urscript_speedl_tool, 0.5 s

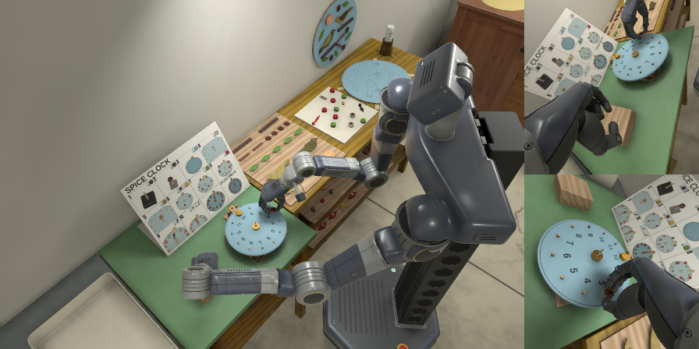R -40 1229 839, 1 100 0, -99 0 -10, 16, tips 15 32 124, 24 63 125, 6 63 125, -10 42 56, -22 42 51. L -216 1139 540, 0 100 0, 6 0 -100, 9, tips 17 -30 106, 18 -64 108, 7 -44 74, -10 -40 66, -21 -39 60. Base. Camera 1296, -5 77 63, 100 7 0

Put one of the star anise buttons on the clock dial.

speedl(in_tool([-0.001, 0.001, 0.012, 0.00, 0.00, 0.00]), a=5) # right
rq_move(213) # right
set_thumb([-0.002, -0.026, 0.008]) # right
set_index([0.002, 0.016, 0.004]) # right
set_middle([0.000, 0.016, 0.006]) # right
set_ring([0.000, -0.002, 0.001]) # right
set_little([0.000, 0.000, 0.000]) # right
speedl(in_tool([0.000, 0.000, 0.000, 0.00, 0.00, 0.00]), a=5) # left
rq_move(231) # left
set_thumb([0.000, 0.000, 0.000]) # left
set_index([0.000, 0.000, 0.000]) # left
set_middle([0.000, 0.000, 0.000]) # left
set_ring([0.000, 0.000, 0.000]) # left
set_little([0.000, 0.000, 0.000]) # left
set_base([0.000, 0.000, 0.000])
